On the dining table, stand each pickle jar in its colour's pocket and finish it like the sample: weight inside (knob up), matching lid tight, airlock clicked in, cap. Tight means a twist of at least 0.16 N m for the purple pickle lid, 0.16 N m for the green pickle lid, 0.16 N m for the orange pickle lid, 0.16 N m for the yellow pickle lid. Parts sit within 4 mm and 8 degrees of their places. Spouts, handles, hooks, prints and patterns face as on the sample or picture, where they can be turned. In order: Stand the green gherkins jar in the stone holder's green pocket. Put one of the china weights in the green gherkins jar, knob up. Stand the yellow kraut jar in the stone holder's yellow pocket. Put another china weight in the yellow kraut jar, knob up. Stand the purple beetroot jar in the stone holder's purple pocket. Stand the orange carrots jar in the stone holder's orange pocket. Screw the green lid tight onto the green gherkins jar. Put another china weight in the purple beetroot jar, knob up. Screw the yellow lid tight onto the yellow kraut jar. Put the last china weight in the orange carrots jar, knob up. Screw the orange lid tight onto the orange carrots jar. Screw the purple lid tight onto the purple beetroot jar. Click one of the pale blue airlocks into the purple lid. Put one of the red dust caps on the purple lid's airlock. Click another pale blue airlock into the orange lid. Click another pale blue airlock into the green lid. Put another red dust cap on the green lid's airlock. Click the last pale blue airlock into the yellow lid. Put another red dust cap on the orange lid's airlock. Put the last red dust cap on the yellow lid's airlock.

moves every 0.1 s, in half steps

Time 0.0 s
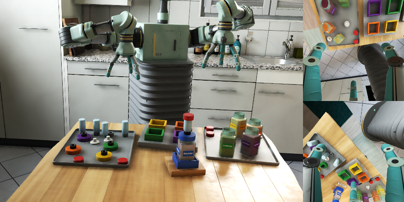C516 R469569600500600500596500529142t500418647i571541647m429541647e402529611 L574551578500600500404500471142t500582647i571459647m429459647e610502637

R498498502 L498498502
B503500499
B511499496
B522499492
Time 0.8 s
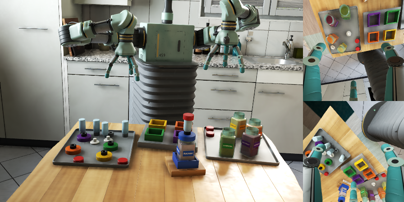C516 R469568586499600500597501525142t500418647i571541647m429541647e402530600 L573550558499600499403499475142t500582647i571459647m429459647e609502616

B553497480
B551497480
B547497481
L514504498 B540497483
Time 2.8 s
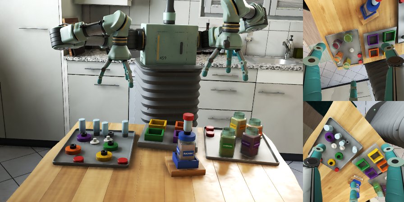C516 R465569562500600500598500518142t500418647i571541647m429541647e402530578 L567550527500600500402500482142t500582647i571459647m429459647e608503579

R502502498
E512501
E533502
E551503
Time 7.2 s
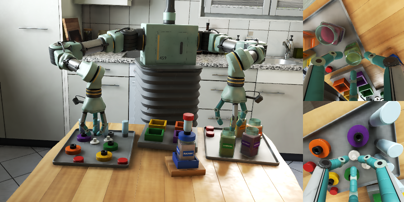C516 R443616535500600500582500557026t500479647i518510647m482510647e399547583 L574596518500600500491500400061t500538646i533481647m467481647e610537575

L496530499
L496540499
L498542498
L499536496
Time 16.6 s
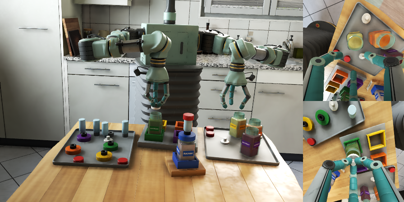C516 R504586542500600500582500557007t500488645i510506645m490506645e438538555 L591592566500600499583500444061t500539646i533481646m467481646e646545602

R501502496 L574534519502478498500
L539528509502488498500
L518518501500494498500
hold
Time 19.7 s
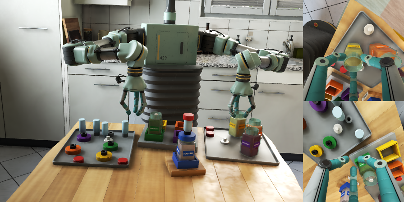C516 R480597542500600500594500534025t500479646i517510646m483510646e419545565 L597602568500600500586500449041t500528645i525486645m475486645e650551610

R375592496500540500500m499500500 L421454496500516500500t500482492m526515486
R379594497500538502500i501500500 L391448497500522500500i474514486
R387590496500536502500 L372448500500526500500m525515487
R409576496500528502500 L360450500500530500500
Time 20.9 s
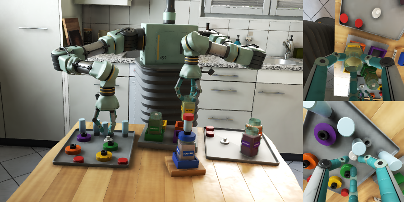C516 R456616542500600500600500509026t500479646i518510646m482510646e402553581 L538586569501600500558500418041t500528645i525486645m475486645e609544575

L349498502500532502500
L354496501500530502500
L364498500500528502500
L388498501500522500500
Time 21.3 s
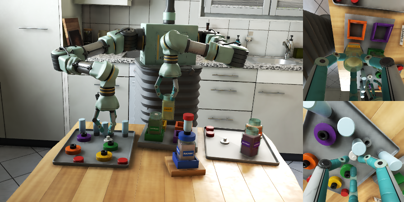C516 R456616542500600500600500509026t500479646i518510646m482510646e402553581 L516586569500600500545500411041t500528645i525486645m475486645e588542569

L419498500500518500500
L451498500
L476498498500506502500
hold
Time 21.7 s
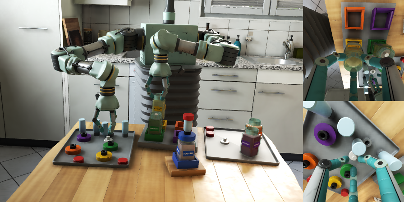C516 R456616542500600500600500509026t500479646i518510646m482510646e402553581 L508586569501600500539500408041t500528645i525486645m475486645e578540568

L498500498i473513486m525516486
hold
hold
R502508498 L502510498500496500500
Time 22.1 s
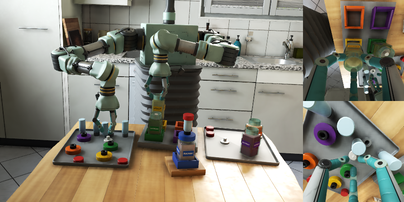C516 R456616542500600500600500509026t500479646i518510646m482510646e402553581 L508586569500600500539500408041t500528645i525486645m474486645e578541568

R504516499 L502520498500494500500
R504530501 L502538498500492500500
R504542499 L503552496
R502544498 L503558496e495544505
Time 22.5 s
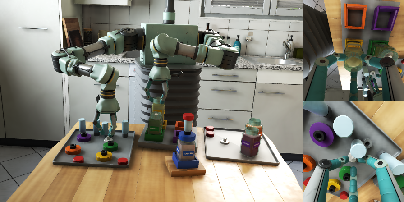C516 R456619542500600500600500509026t500479646i518510646m482510646e402554581 L508590569500600500542500409041t500528645i525486645m474486645e578544569

R502538498 L502554498
L500544498
R502514498 L500534498
L500522498
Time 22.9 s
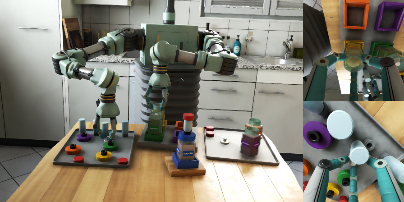C516 R456623542500600500600500509026t500479646i518510646m482510646e403557581 L508598569500600500542500409041t500528645i525486645m474486645e578550570

hold
hold
hold
Rt500505500i496498500m504498500 L502506498t500490497i486507495m514508495
Lt500499500i500500501m501500500
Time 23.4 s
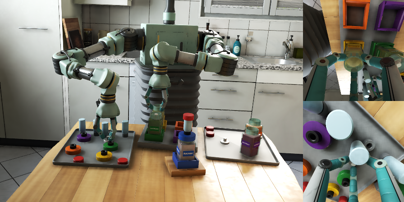C516 R456623542500600500600500509022t500482646i517510646m483510647e403557581 L508598569500600500542500409042t500529645i525486645m474487645e578551570

Rt500505500m504498500 Lt500501500i501499500m499499500
Rt500505500i496498500m504498500 Lt500502500i502498500m498499500
Ri496498500m504498500 Lt500503500i503498500m497498500
Ri496498500m504498500 Lt500506500i506496500m495497500
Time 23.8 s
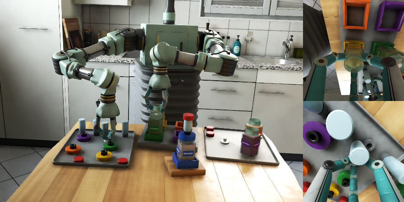C516 R456623542500600500600500509012t500487647i513507647m487508647e403557581 L508599569500600500542500409049t500532646i527484646m471485646e578551570

Rt500507496i491495495m509495495 Lt500507501m495496501
Rt500513493i484491490m517490489 Lt500505501i505497501
hold
Ri486492492m515491491 Lm499499500
R504494499i486492491 L500496498
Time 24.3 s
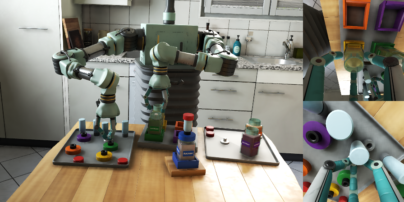C516 R456623542500600500600500509008t500489645i511506646m489507646e403557581 L508599569500600500542500409061t500538647i533481647m467481646e578551570

R508482499 L500482498
R517456505 L503456496
R532428512 L505422495500498500500
R551402523 L527412483500494500500
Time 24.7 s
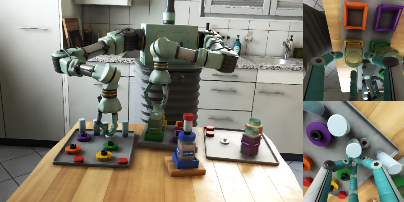C516 R458618543500600500600500509008t500489646i511506645m489506646e403555581 L508594569500600500543500409061t500538647i533481647m466481646e578547569

R568388530e506446477 L563424466500488500500
R584390541 L598452448502482500500
R601402548 L623478434502476500500
R614418557 L635496428502474500500
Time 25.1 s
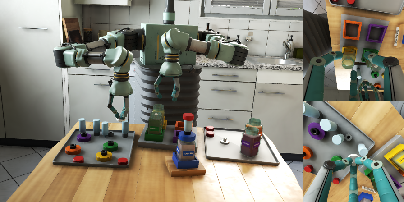C516 R469602548500600500600500509008t500489646i511506645m489506646e407549575 L519584564500600500549500413061t500538647i533481647m466481646e588540569

R623430562 L637506425500474500500
R627436565 L637510425500474500500
R629440565 L637512425500474500500
R629448565 L639512427500474500500e597498535
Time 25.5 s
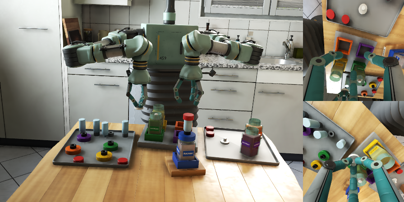C516 R489591559500600500600500509008t500489646i511506645m489506646e420546564 L541585552500600500562500421061t500538647i533481647m466481646e605539573

R629462565 L639514425500472500500
R614476559 L639514427500472500500
R591486547 L639514425500472500500
R564494530 L639512425500474500500
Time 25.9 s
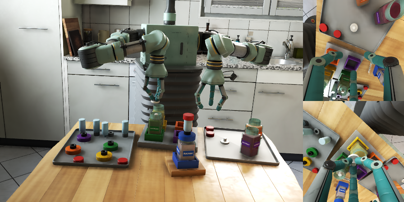C516 R505586568499600500600501509008t500489646i511506645m489506646e437546555 L562586541499600500572501431061t500538647i533481647m466481646e617540578

R536498516 L639512425498474498500
L637512425498474498500
L637512425500472498500
L631520428500474500500
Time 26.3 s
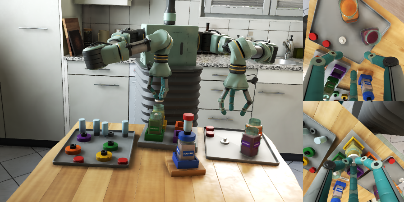C516 R508586569500600500600500509008t500489646i511506645m489506646e442546554 L582588531500600500581500441061t500538647i533481647m466481646e624539582

L622532432500476500500
L599544444500482500500
L568550459498486500500
Ri486492492m515490490 L539544474
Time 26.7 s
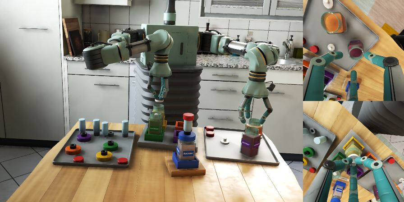C516 R508586569500600500600500509008t500489646i511506645m489506646e442546554 L596593523499600500586501449061t500538647i533481647m466481646e626540583

hold
hold
L503508494
hold
hold
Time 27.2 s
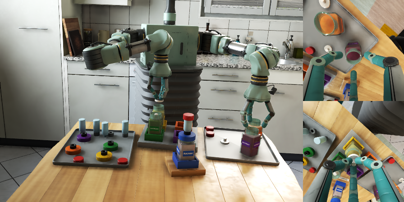C516 R508586569500600500600500509008t500489646i511506645m489506646e442546554 L597596523500600499587500450061t500538647i533481647m466481646e626542584

hold
R501512496 L499510494
R499524496 L499518494
R499538496 L499532494
R499548496 L499544494
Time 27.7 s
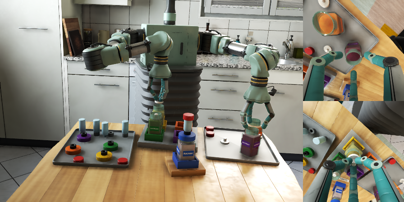C516 R508588569500600500600500509008t500489646i511506645m489506646e442548554 L597597523500600499587500450061t500538647i533481647m466481646e626543584

R500548498 L499544494
R500542498 L499538494
R500530498
hold
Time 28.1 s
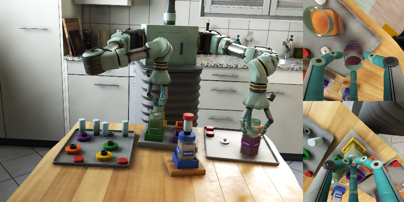C516 R508594569500600500600500509008t500489646i511506645m489506646e441552555 L597603522500600499587500450061t500538647i533481647m466481646e625546584

L501508494
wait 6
L499504494
hold
hold
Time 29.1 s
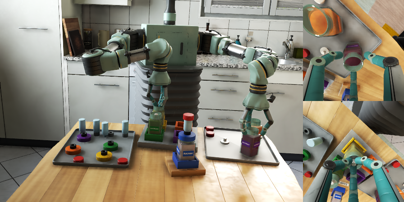C516 R508595569500600500600500509008t500489646i511506645m489506646e441552555 L597603522500600499587500450061t500538647i533481647m466481646e625547584

R502500498t500509496i490494494m511493493 Lt500496500i496502500m503501500
R501494496t500503499i496498498m504497498 Lt500495500m509504500
R497482495t500499500i501500500m499500500 Lt500495500i496503500m504502500
R488470488t500498500i502501500m498501500 Lt500495500i496503500m504502500
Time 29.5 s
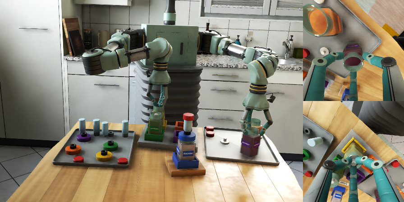C516 R508594569500600500600500509010t500487646i512507646m488507646e441552555 L597603522500600499587500450051t500534647i530483647m472484646e625547584

R462460473500498500500t500497500i503502500m498502500 Lt500495500i496503500m503502500
R431454453t500496500i503502500m497502500 Lt500497499i495502499m505503499
R400458434500496500500t500488500i511506500m490506500 Lt500487495i483509493m517510493
R380464422500494500500t500480500i517510500m483510500 L499502496t500481493i477513489m524514489
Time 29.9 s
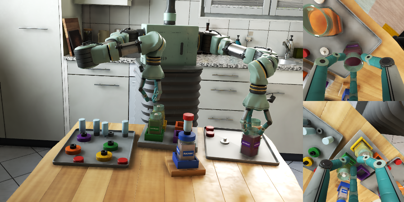C516 R498587563500600500600500510026t500479646i518510646m482511646e433546557 L597604522500600499587500450042t500529646i525486646m475486646e625547584

R371470416500494500500t500475500i522513500m478513500 L492492497502502500500t500483494i479512490m522512490
R367472414500494500500 L484480499502506500500i480511491m520511491
R367474414500494500500t500490500i510506500m490506500 L456466506500516500500t500486495i482511492m518510492
R365472415500494500500 L427456513500526500500t500488496i484510493m517510493
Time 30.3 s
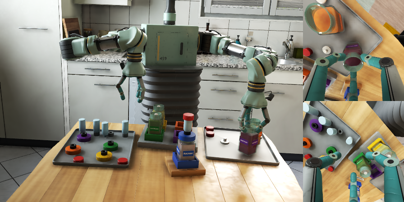C516 R479583551500600500599500513070t500457646i537521646m463522646e416539566 L594601523500600500585500447041t500528646i525486646m475486646e625546583

R369474416500494500500 L395452522500536500500t500489496i485509494m515509494e488476490
R374474421500494500500t500499500 L375454527500542500500t500490496i486508494m514508494e475474481
R396482435500494502500 L367454529500546500500i487508495m514507495
R422486450 L363458531500548500500t500491497i488507495m513507495
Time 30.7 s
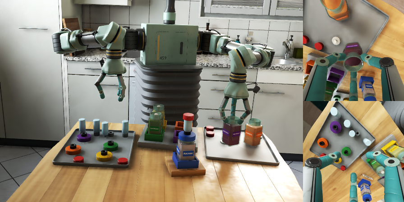C516 R461579540500600501599500516071t500456646i538522646m462522646e405534574 L576594527500600499572499430041t500529646i525486646m475486646e620543580

R455494468 L363460531502550500500
R479496482 L362462533502550500500
L360466532502550500500i488507496
L360472532502548500500i489507496m512507495
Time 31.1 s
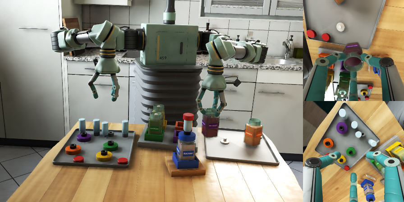C516 R456578537500600500599500517071t500456646i538522646m462522646e404533576 L556588532500600500552500415042t500529646i525486646m475486646e611538575

R501502496500500500500 L362480533500548500500
L371488530500544500500t500491497
L394494524500536502500
L424496517500528502500
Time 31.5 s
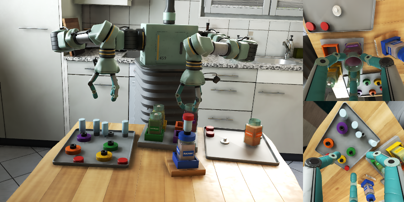C516 R456578537500600500599500517071t500456646i538522646m462522646e404533576 L537586537501600500532500405042t500529646i525486646m475486646e598536571

L456498508t500492497i489507496m511506496
hold
hold
hold
hold
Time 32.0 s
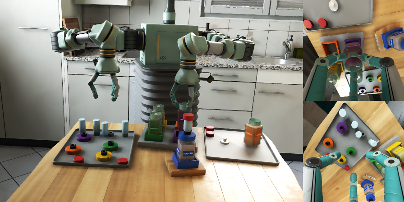C516 R456578537500600500599500517071t500456646i538522646m462522646e404533576 L533586538500600499527499404042t500529646i526486646m475486646e594535570

L499508496502502500500
L498520498
L498538498
L500552498500502500500e504538503
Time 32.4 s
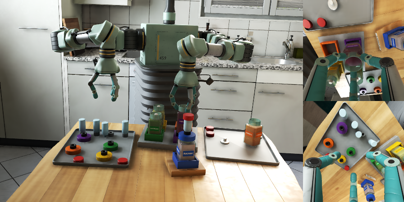C516 R456578537500600500599500517071t500456646i538522646m462522646e404533576 L533589538500600500526500404042t500529646i526486646m475486646e594537570

L501556496e504536503
L501552496e507536505
L501542496
L501532496
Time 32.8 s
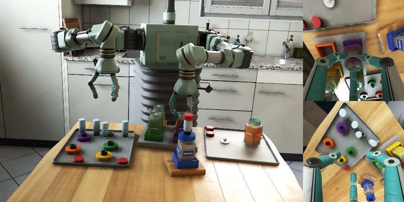C516 R456578537500600500599500517071t500456646i538522646m462522646e404533576 L533596538500600500526500403042t500529646i526486646m475486646e594543570

L500522498
hold
hold
hold
Lt500491497m512507495
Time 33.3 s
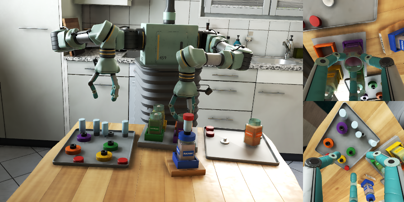C516 R456578537500600500599500517071t500456646i538522646m462522646e404533576 L533598538500600500526500403042t500529646i526486646m475486646e594545571

hold
L501506496t500493498i491505497m509506497
Lt500498499i497502499m503502499
Lt500501500i501500500m499500500
Lt500502500i502499500m498499500
Lt500503500i502498500m497498500
Lt500504500i503498500m496498500
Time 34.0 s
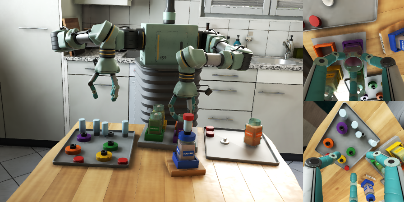C516 R456578537500600500599500517071t500456646i538522646m462522646e404533576 L533598538500600500526500403048t500532646i528485646m473484646e594545571

Lt500507500i506496500m493496500
L503502496
Li503497500
hold
R503502496500498500500 L501500496
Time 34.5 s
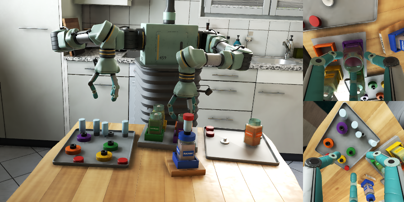C516 R456578537500600500599500517071t500456646i538522646m462522646e404533576 L533598538500600500526500403060t500538646i533481647m467481646e594545571

R503512494500486500500 L501490496
R506526489500470500500 L501472496
R509552481500438500500 L505440497
R511576473500408500500 L513414498500498500500
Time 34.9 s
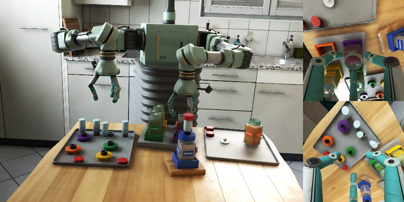C516 R457581536500600500596500528071t500456646i538522646m462522646e404533576 L533595538500600500526500403061t500538646i533481647m467481646e594542570

R514598466500382500500 L548416502500486500500
R515608462500366500500 L586436507500474500500
R517616462500358500500 L622466513502464500500
R517616462500354500500 L642490515502458500500
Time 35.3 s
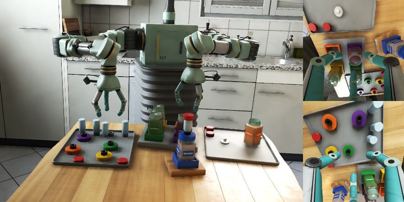C516 R458595531500600500562500579071t500456646i538522646m462522646e407538573 L542584539500600499535499406061t500538646i533481647m467481646e602535572

R517616462500356500500 L649504516502456500500
R514610464500364500500 L651512517500456500500
R511592470500388500500 L649516516500456500500e624518569
R508570475500416500500 L651516517500456500500
